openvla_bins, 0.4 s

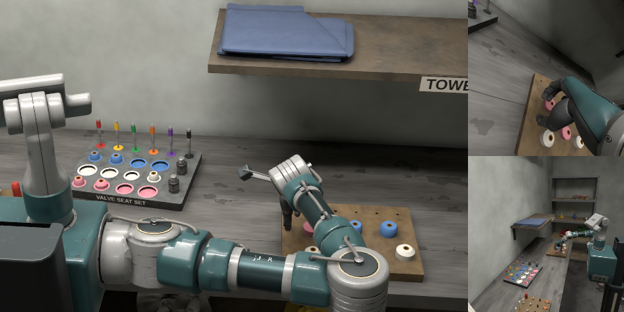R 129 139 1532, -1 81 58, 30 -55 78, 37, tips 15 21 124, 23 73 125, 6 73 126, -10 40 66, -22 39 59. Base. Camera 1058, 2 -83 -56

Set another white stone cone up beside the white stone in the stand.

198 145 104 128 148 141 100 128 128 128 128 128 128 128 128 128 128 128 128 128 128 128 128 128 128
